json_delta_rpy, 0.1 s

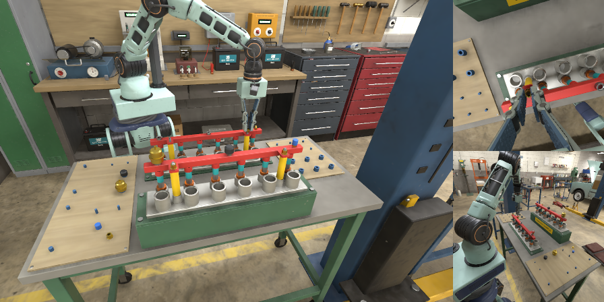R 506 321 163, 0 -1 -100, -25 -97 1, 12. Base. Camera 1176 -174 567, -72 43 -54, 50 87 3

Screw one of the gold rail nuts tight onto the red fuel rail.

{"arm": {"position": {"x": 0.0, "y": 0.0, "z": -1.7}, "grip": 0.06}}
